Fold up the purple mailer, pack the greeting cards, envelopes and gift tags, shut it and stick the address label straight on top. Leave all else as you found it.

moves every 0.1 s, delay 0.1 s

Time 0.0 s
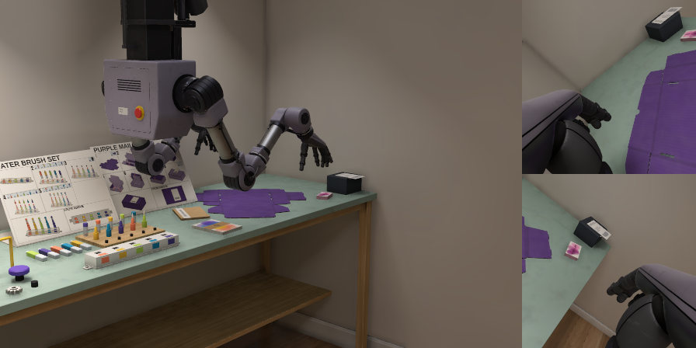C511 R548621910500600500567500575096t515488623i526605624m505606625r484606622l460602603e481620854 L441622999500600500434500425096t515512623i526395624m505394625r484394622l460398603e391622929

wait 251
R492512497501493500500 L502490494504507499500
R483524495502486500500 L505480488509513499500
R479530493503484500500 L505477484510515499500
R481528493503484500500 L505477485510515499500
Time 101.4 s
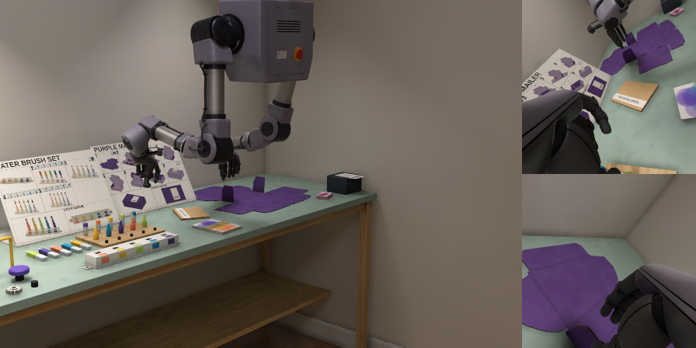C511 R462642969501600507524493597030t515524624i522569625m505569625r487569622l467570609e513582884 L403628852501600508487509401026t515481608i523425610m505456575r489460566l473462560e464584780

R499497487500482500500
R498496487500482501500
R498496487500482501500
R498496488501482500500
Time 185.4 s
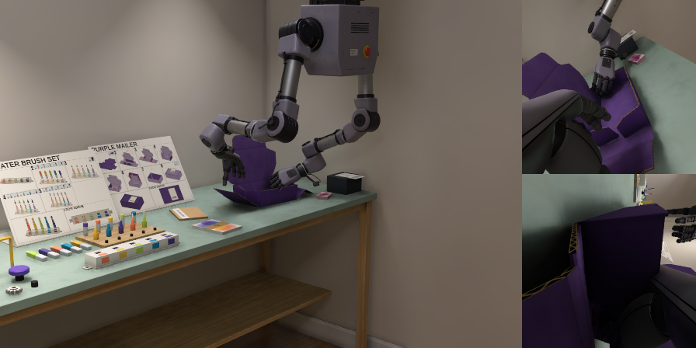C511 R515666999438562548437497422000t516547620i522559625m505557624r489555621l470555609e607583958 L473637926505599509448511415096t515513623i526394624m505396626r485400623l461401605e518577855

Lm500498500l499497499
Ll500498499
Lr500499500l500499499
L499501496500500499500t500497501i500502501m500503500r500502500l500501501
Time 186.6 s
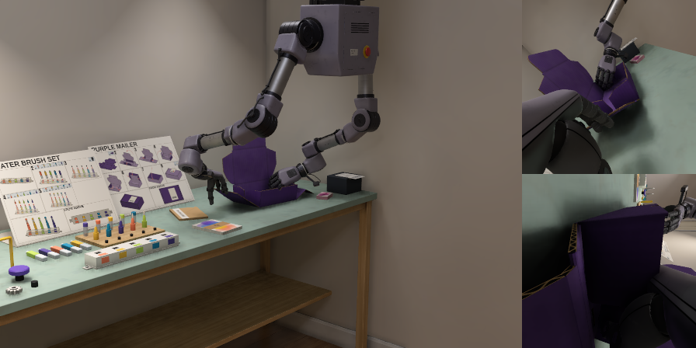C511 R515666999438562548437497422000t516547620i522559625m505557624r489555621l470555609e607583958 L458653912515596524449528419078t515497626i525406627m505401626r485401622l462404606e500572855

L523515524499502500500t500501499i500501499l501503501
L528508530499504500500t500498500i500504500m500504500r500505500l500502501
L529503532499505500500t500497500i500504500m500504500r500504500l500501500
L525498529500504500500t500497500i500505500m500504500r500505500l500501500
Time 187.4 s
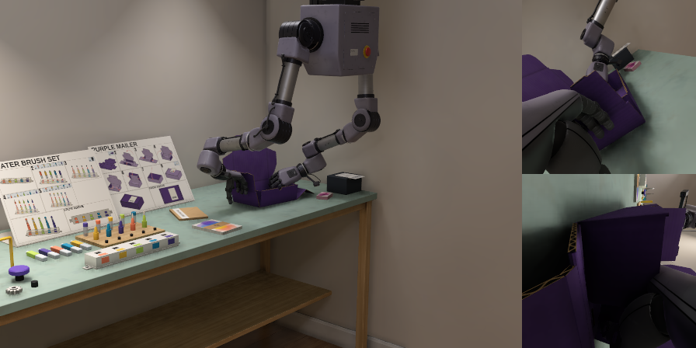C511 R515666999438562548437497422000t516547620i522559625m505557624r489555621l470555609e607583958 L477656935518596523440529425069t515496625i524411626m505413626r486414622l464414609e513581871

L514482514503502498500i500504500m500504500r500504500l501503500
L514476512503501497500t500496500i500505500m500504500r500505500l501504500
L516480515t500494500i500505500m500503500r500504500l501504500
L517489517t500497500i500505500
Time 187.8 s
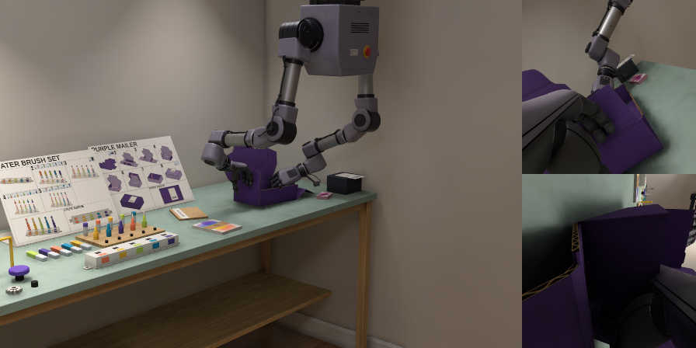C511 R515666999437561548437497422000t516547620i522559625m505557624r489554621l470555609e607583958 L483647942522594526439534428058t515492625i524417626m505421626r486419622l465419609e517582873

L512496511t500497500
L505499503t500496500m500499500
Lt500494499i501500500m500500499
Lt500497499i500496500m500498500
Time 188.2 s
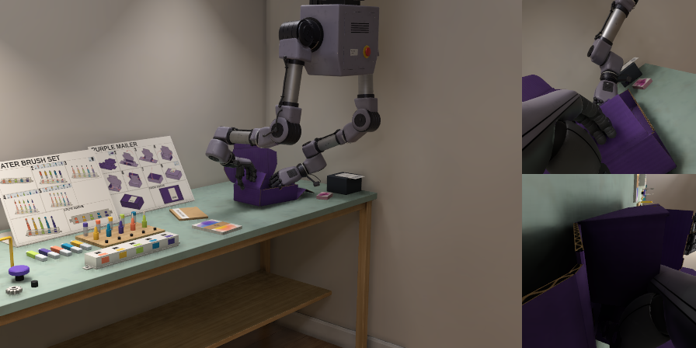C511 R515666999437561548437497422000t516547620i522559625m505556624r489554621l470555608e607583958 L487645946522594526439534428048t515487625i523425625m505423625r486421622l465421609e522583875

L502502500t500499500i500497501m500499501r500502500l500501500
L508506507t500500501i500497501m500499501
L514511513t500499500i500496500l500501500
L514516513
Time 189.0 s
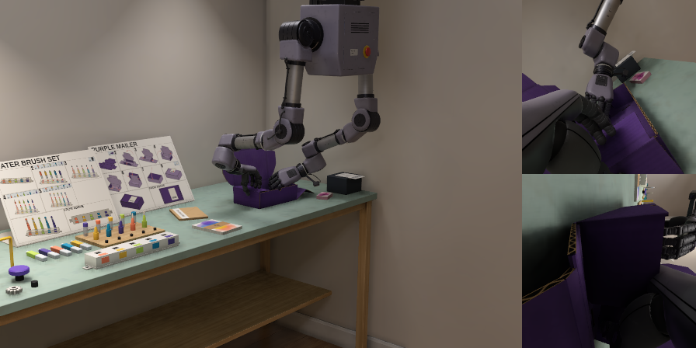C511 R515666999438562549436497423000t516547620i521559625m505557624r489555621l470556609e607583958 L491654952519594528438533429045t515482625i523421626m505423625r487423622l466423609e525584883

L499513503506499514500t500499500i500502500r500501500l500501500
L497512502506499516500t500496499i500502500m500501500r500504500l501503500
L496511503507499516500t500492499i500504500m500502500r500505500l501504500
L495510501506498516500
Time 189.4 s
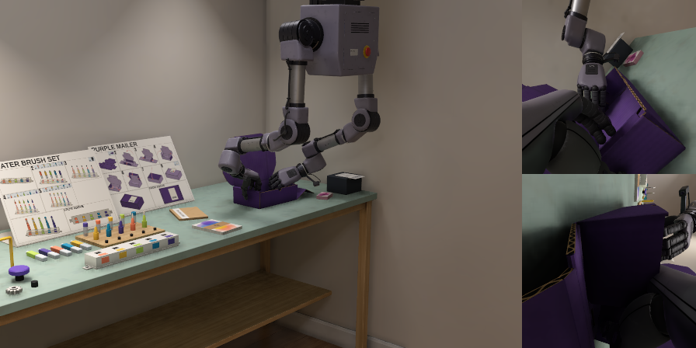C511 R515666999438562549437497423000t516547620i521559625m505557624r489555621l470556609e606583958 L489659954499593536432526431043t515480624i523422626m505423625r487426622l466425609e530584882

L495508501506497516500i500506499m500502499l500502500
L497504502505498517500i499506499m500502499r500502500l500502500
L497501502504498518500t500497500i500506500m500502500
L497502502505497516500t500497499m500502500l500502500
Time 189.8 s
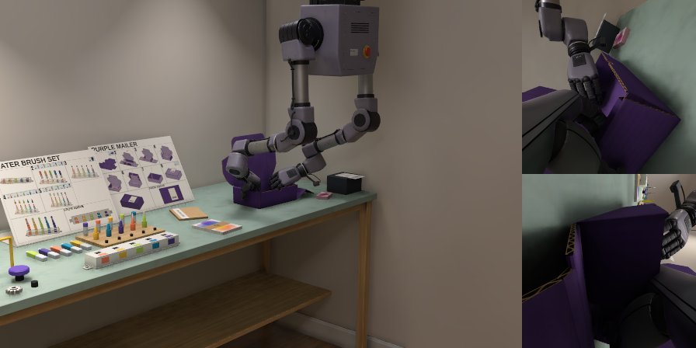C511 R515666999438562549437497423000t516547620i521559625m505557624r489555621l470556609e606583958 L486661956475586544429515431036t516476624i523424625m505425625r487429622l467428609e536584880

L496504501505497514500t500495499i500506499m500502500r500502500
L495505501505497512500t500494499i499507499m500503500r500502500l501502500
L496505501506497512500t500493499
L496505501506497512500t500493498i500506499m500503499r500502500l500502500
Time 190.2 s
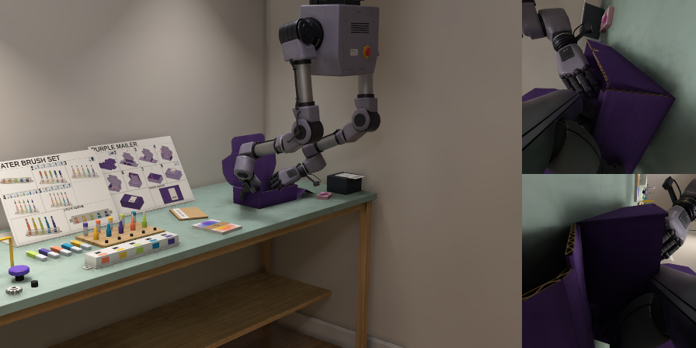C511 R515666999438562549437497423000t516547620i521559625m505557624r489555621l470556609e606583958 L483662957456575549431506428028t516471623i523428625m505428625r487431622l467430609e542583879

L496505502506497511500t500492498i499507499m500503499r500502500l501502500
L497504500504498507500i499508499m500503500r500502500l501502500
L498503498t501492498i499508499
L498502498t501492498i499508499m500503500r500502500l500502500
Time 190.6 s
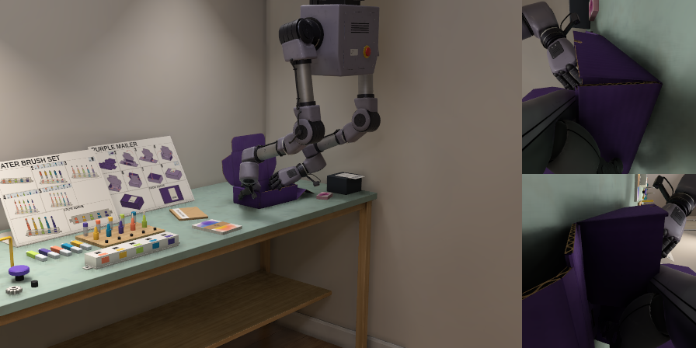C511 R515666999438562549436498423000t516547620i521559625m505557624r489555621l470556609e606583958 L481663958445566552432503426019t515466622i522431625m505432624r487434622l468433609e543583878

L499502498t501491498i499509498m500503499r500502500l500502500
Lt501491498i499510498m500504499r500502500l501503500
Lt501490497i499510497m500504499r500502500
Lt502489496i499511497m500504499r500502500l500502500
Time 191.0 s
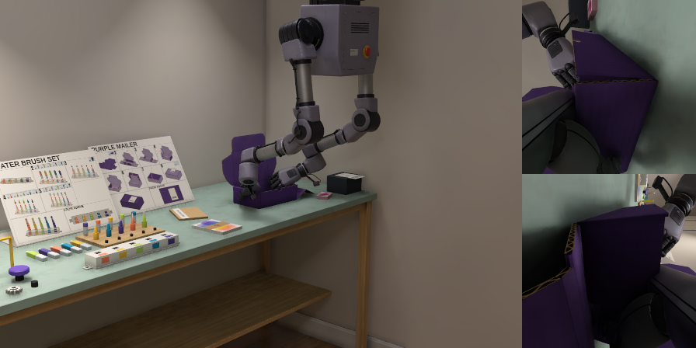C511 R515666999438562549437498423000t516547620i521559625m505557624r489555621l470555609e606583958 L481664958445565552432503426013t515462622i522434625m505435624r488436621l468435609e542583877

Lt502488496i499511497m500504499r500502500l500502500
Lt503487495i499511497m500504499r500502500
Lt503486495i499512497m500505499r500503499
Lt503484494i499513496r500504499
Lt503483494l500501500
Lt503481493i499514496m500506498
Lt504480492i499515495m500507498l500501500
Lt504479491i499516495r500504499l500501500
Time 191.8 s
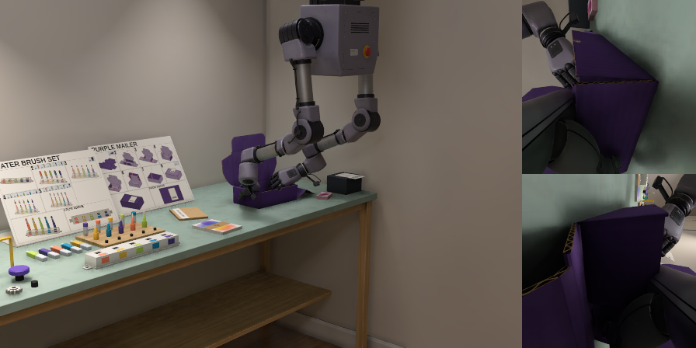C511 R515666999439562549436498423000t516547620i521559625m505557624r489555621l470555609e607583958 L481664958446566552432503426011t515462622i522436625m505437625r488438622l469439609e542583878

L500502499t504477490i499517494m500508497l500501500
L500504499
L500507498t505475489i499518494m500508497r500504498l500501500
L500510498t505474488
L500513498t505473487
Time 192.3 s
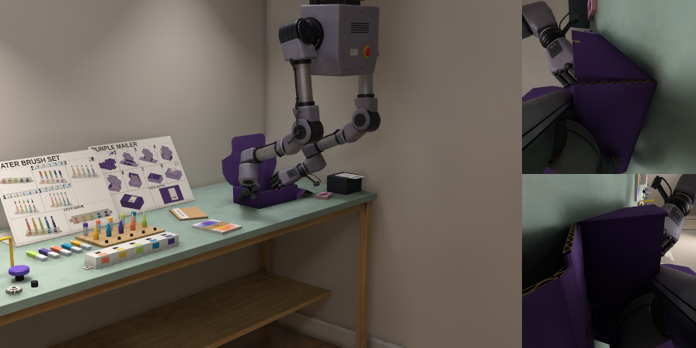C511 R515666999439562549436498423000t516547620i521559625m505557624r489555621l470555609e607583958 L481664958446565553432503426010t514462622i522436625m505437624r488438621l469440609e542583878

Lt505472486i499518493m500509497
Lt506471485i498519493
Lt506470485
Lt507469484i498520493
hold
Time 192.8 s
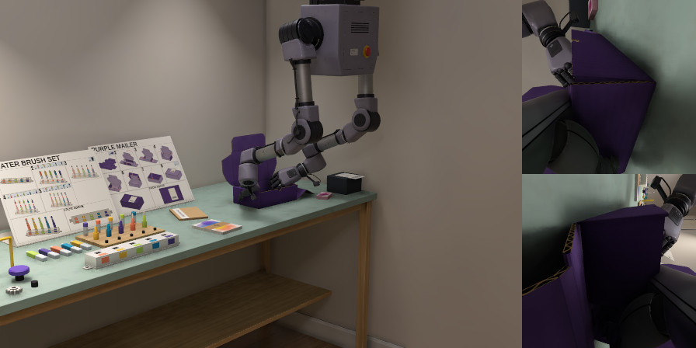C511 R515666999439562549436498423000t516547620i521559625m505557624r489555621l470555609e607583958 L481665958446566552433504426010t512461622i522436625m505437624r488438621l469440609e541583878

L500513498t506473487i499517494m500508497r500503499
L500515498t505479491i499515495m500507498r500502500
Lt505482493i499512496m500506498
Lt505485495i499511497m500505499r500502500l500501500
Lt505487495i499510497m500504499
L501513497t505488496i499509498
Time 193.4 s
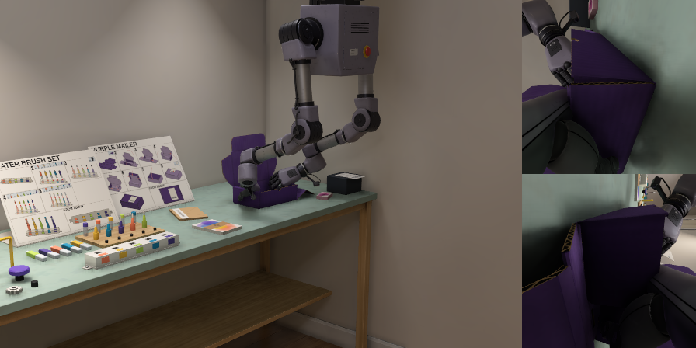C511 R515666999439562549436498423000t516547620i521559625m505557624r489555621l470555609e607583958 L481665958447567552433504426011t512462622i522436625m505437624r488438622l469440609e541583878

Lt505488496
Lt505489497i499508498
Lt505485495i499510497
L501509496500501500500t506472487i499518494m500508497r500504499l500502500
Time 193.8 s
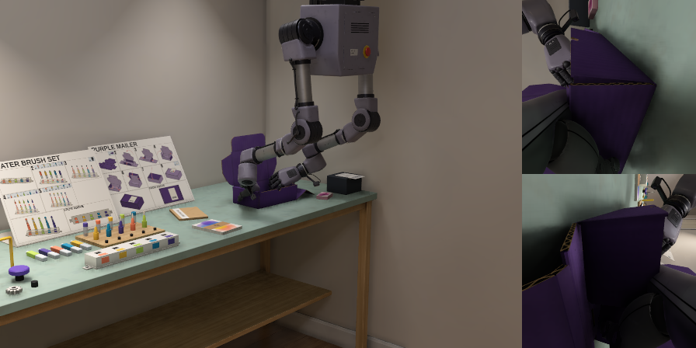C511 R515666999439562549436498423000t516547620i521559625m505557624r489555621l470555609e607583957 L480666958447568551433503426012t512463623i522436625m505437625r488438622l469440609e541583879

L501506496498502497500t508462478i498523490m500512495r500506498
L501503497497503495500i498524490
L501501497496503493500t509462478
L501501497495503490500
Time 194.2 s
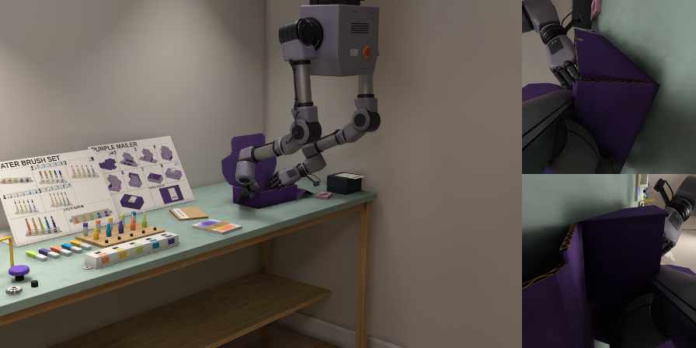C511 R515666999439562549436498423000t516547620i521559625m505557624r489555621l470555609e607583957 L480666958452573549432504427010t512462622i522437625m505437624r488438621l469440610e540584880

L500501497495504487500l500502499
L499502496498505488500
L499502496501505490500l500504499
Lt509464479i499518492m500510497
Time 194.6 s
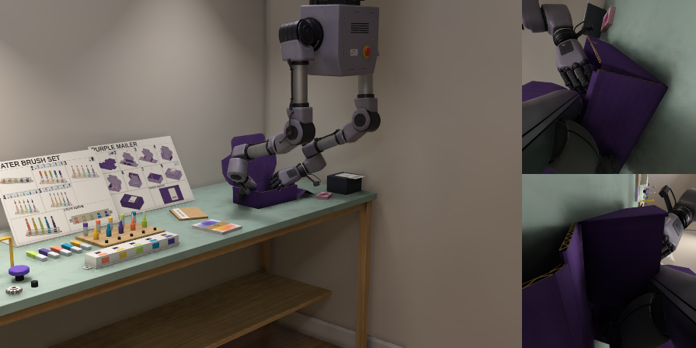C511 R515666999439562549436498423000t516547620i521559625m505557624r489555621l470555609e607583957 L480666958466581548429511431003t512459622i521442624m505441623r488439621l469438610e534584882

L501502498
hold
Lr500505498l501507498
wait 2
L502501499501498502500l501505499
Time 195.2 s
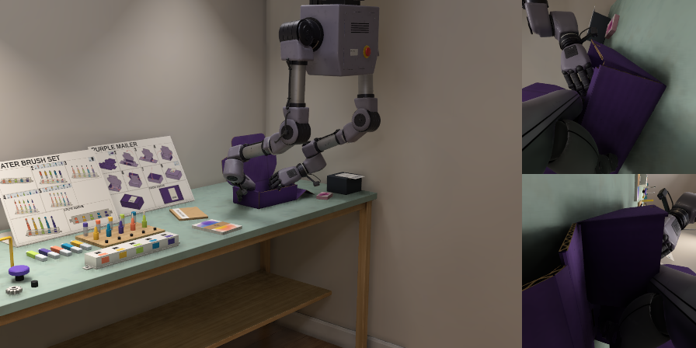C511 R515666999439562549436498423000t516547620i521559625m505557624r489555621l470555609e607583958 L480665958471582550427514433003t512459622i521442624m505441624r488439621l469438609e531584882

L503500500502496506500
L503499500503496508500
L504499500503496509500
L504501500503496509500
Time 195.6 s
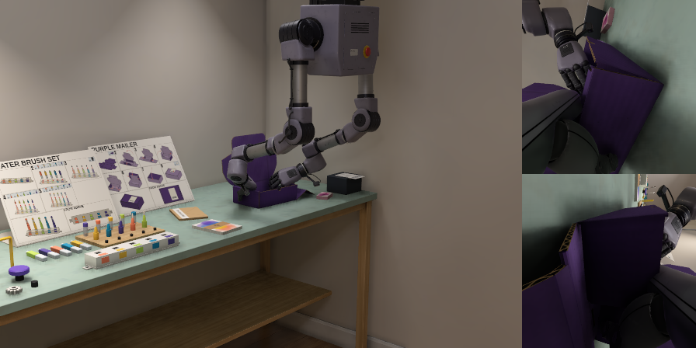C511 R515666999438562549436497423000t516547620i521559625m505557624r489555621l470555609e607583958 L480665958462578550429510431003t512459622i521442624m505441624r488439621l469438609e535584880

L503502500504496509500
L503503500505496509500
L503503500504497509500
L503503500503498506500
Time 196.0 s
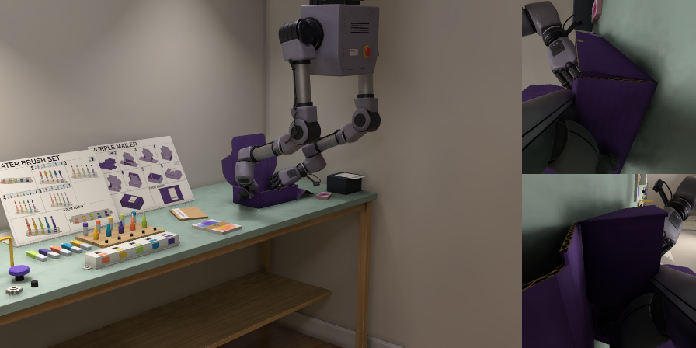C511 R515666999438562549436497423000t516547620i521559625m505556624r489555621l470555609e607583958 L480665958450570551432504427003t513460622i521442624m505441625r488440621l469439609e540584879

L503505500t507463477i499517493m500510495r500504499l501504499
L503507500503500503500
L503508500t508462477i498519491l500502500
hold
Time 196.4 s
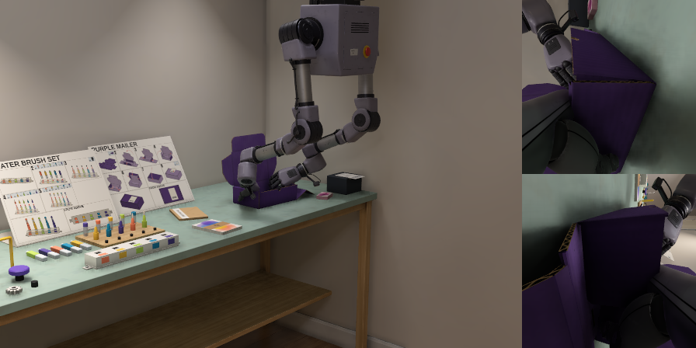C511 R515666999439562549436498423000t516547620i521559625m505556624r489555621l470555609e607583958 L480665958447569550433502426003t512460622i521443624m505441624r488440621l469440609e541583879

hold
L502510500t508465480i499518493m500509496
L502511500t507471486i499514495m500507497r500503499
L502511499t506477490i499510496m500505498r500502500
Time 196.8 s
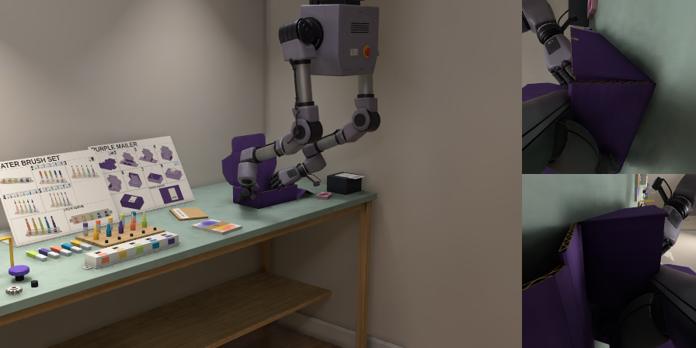C511 R515666999439562549436498423000t516547620i521559625m505556624r489555621l470555609e607583958 L480666958447569550433502426003t512460622i521443624m505441624r488440621l469440609e541583879

Lt506481492i499508497m500504498r500501500
L502511499t505483494i499507498m500503499
Lt505485495i500506498
Lt505486495i500505498m500502499
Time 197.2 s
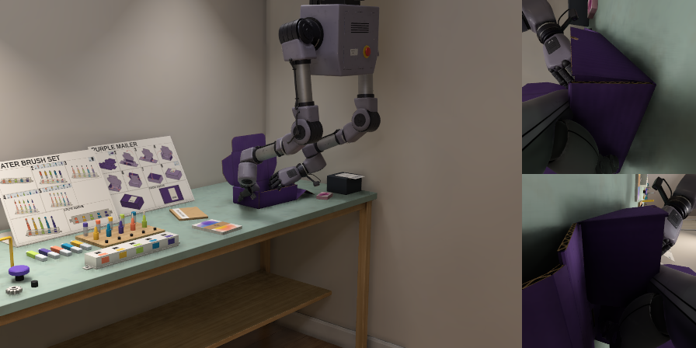C511 R515666999439562549436498423000t516547620i521559625m505556624r489555621l470555609e607583958 L480666958447569549434502425004t512461623i521442624m505441624r488440621l469440609e541583879

Lt505487495
Rt505528482i498478490 Lt504488496i500504499l500501500
R503504496501499504500t502514493i499489496m500495498r500498499l499500500 L503510499t505478491i499509497m500504499r500502499l500502500
R502501499501499502500t499500500i500500501m500499500r500501500 L503509499503500505500t506471486i499513495m500506497r500503499
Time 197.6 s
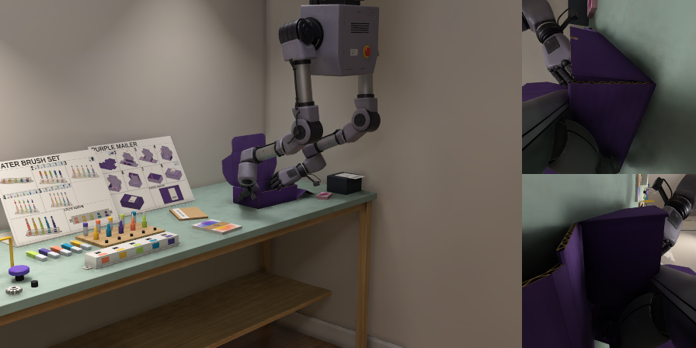C511 R515666999439562549437498423000t516547620i521559625m505556624r489555621l470555609e607583957 L480666958447569549434502425005t512462623i521442624m505441624r488440621l469440609e542583880

R501499501501499501500t500499500i500501500m500501500l500501500 L503507499502500505500m500507497l500503499
R501499501501500502500r500501500 L504506500502500505500t507470485i499514494
Ri500500499m500501499r500501500l500502500
R501500500t500499500i500501500m500501500r500502500l500502500 Ll500502500
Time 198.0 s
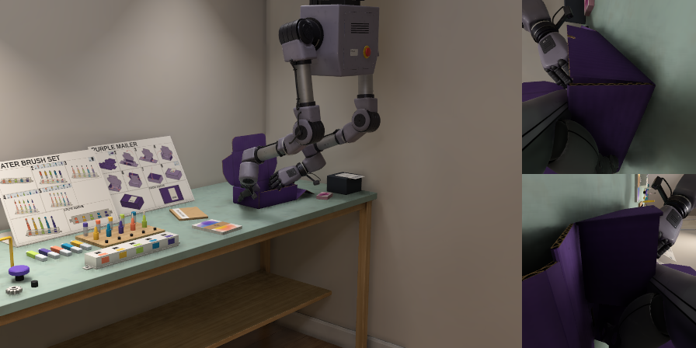C511 R515666999439563548437498423000t516545620i522561625m505558625r488556621l470556609e606583957 L480666958445569547435500424004t512461623i521443624m505441624r488440621l469441609e543584880

R501497500t499494501i500505500m500506500r499506500l499506500 Lm500507497
R501493500t499486503i501508500m500507501r499509500l498508501
R505482497497501499500t499485503i501505500l498508501
R510466493492503498500t500492502i500499500m500501500r500503500l499503500
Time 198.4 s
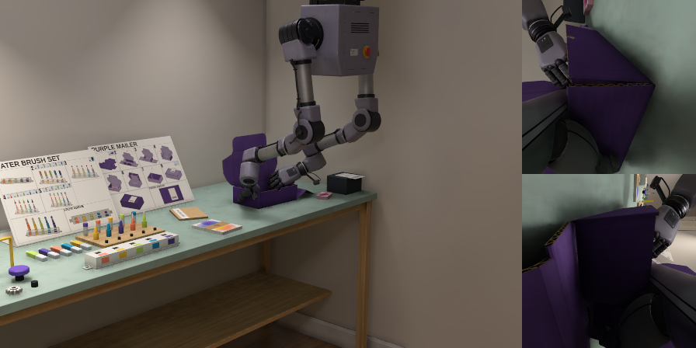C511 R515664999438562549437498423011t515538622i522566625m505563625r488562621l469562609e607583957 L480666958444568547435499424004t512461623i521443624m505441624r488440621l469441610e543583880

R516466492489503497500t500494501i500501500m500503500r500503500l499504500
R520475497489501497500t500493501i500505500m500506500r499506500l499506500
R521482500489500498500t500490500i501509500m500509500r499509500l498509500
R522484501489500498500t500488500i501511500m500510500r499511500l498510500
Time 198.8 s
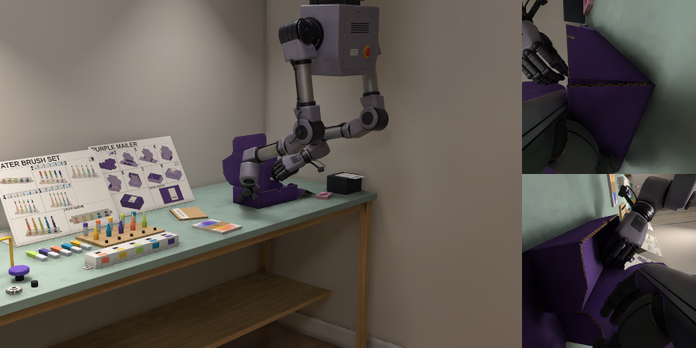C511 R521651999442570541434490425027t515527624i522569625m505568625r487568621l467569609e614580949 L480666958444568547435500424004t512461623i521443624m505441624r488440621l469441610e543583880

R521485503488502499500t500488500i501511500m500511500r499511500l498509500
R519487506487503500500t500491500i501508500m500509500r499509500l499507500
R519489508486503500500i500504500l499505500
R519489509485503500500
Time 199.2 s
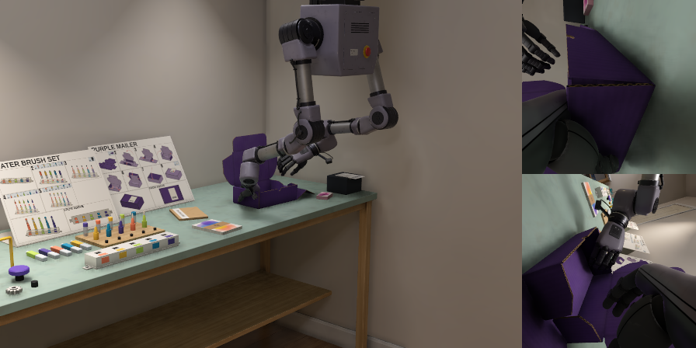C511 R530645999444578529432477430054t515513624i524582625m505581625r486581621l465580609e625579953 L480666958444568547435500424004t512461623i521443624m505441624r488440621l469441610e543583880

R519488509485504501500
R519489509485504501500
R514493506489503500500
R506497503
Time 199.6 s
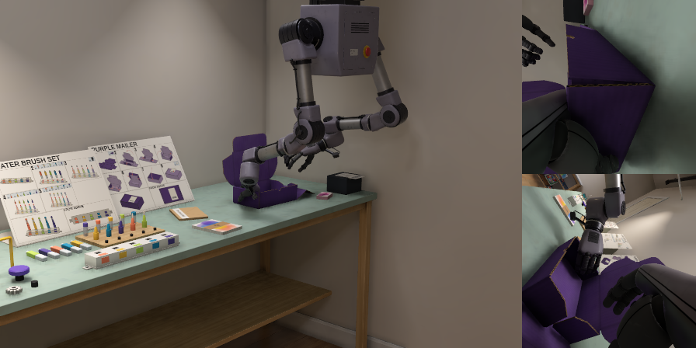C511 R538639999445582513429462441057t515511624i524583625m505583625r486583621l464583609e637577965 L480666958444568547435500424004t512461623i521443624m505441624r488440621l469441610e543583880

hold
R501501500 L503505499r500503499l500503499
hold
hold
R504502497498504502500
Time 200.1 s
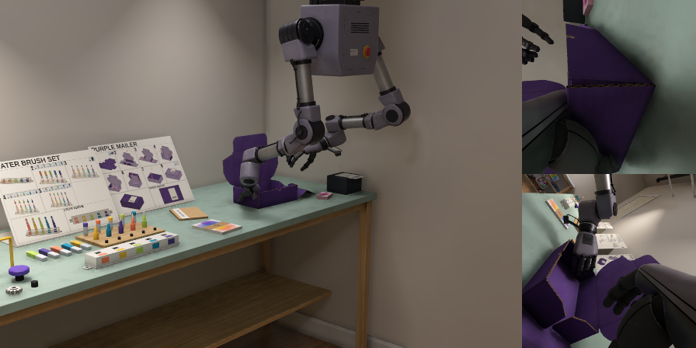C511 R539639999445583511428460443057t515511624i524583625m505583625r486583621l464583609e639576967 L481666958444568548435499424004t512461623i521443624m505441624r488440621l469441609e543583880

R508503491494509503500
R512504488492513504500
R512504488492514505500
R512505487492514505500
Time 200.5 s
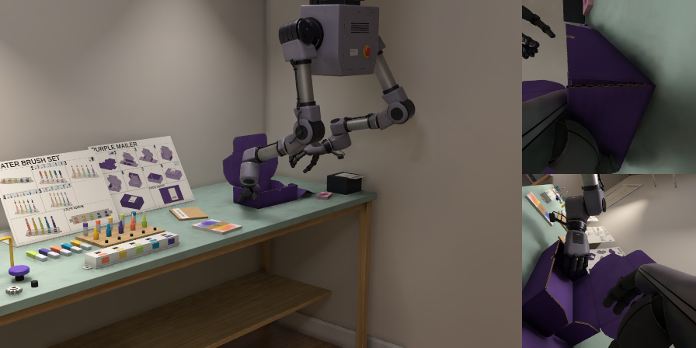C511 R543640999443581512423452458057t515511624i524583625m505583625r486583621l464583609e643574964 L481666958444568548435499424004t512461623i521443624m505441624r488440621l469441609e543583880

R512505487493514504500
R512506488493514504500
R512508488492514505500
R510510490492514505500
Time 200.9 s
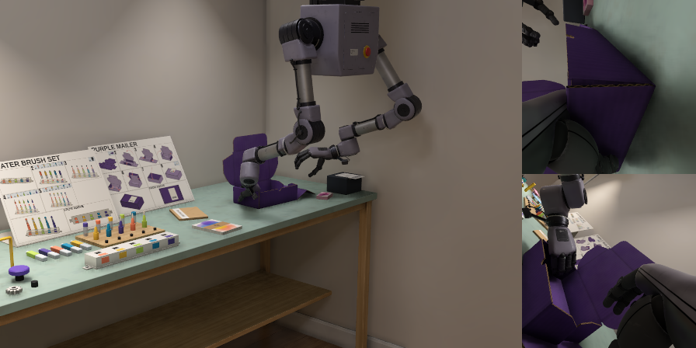C511 R547642995440579516420443482057t515511624i524583625m505583625r486583621l464583609e648570958 L481666958444568548435499424004t512461623i521443624m505441624r488440621l469441609e543583880

R508513491492514504500
R505515493492514504500
R503518495492514505500
R501519498492514505500
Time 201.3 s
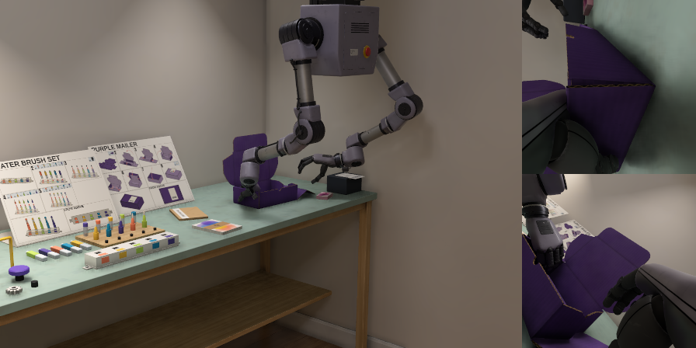C511 R550648992439577520423437507057t515511624i524583625m505583625r486583621l464583609e649569955 L481666958444568547435499424004t512461623i521443624m505441624r488440621l469441609e543583880

R500520499492514504500
R497522501494510503500
R493526504
R491521508
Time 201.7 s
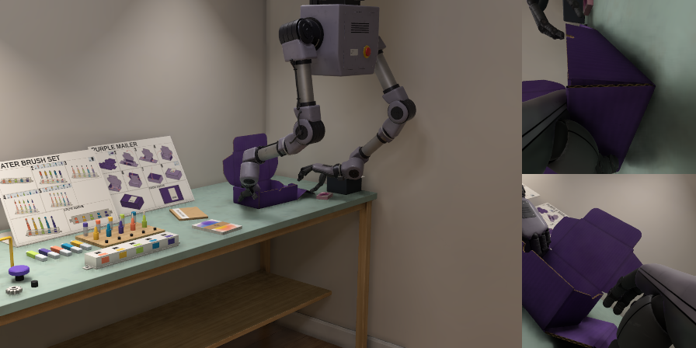C511 R549657992438575523429434526057t515511624i524583625m505583625r486583621l464583609e642573956 L481666958444568547435499424004t512461623i521443624m505441624r488440621l469441609e543583880

R491512510
R491504511
R491501512
R492499512
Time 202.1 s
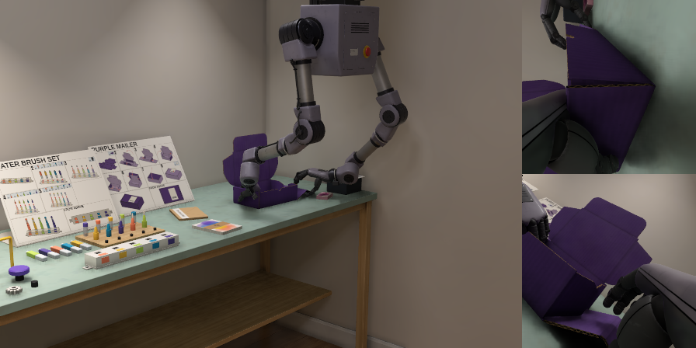C511 R544662997438575523429434526057t515511624i524583625m505583625r486583621l464583609e635577960 L481666958444568547435499424004t512461623i521443624m505441624r488440621l469441609e543583880

R492497512
R494497509
hold
hold
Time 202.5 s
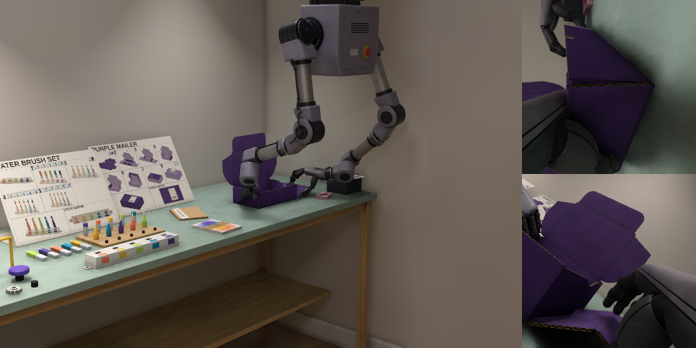C511 R541661999438575523429434526058t516510624i524583625m505583625r486583621l464583609e633578963 L480666958444568547435499424004t512461623i521443624m505442624r488441621l470441609e543583880

Rt499500501
hold
hold
hold
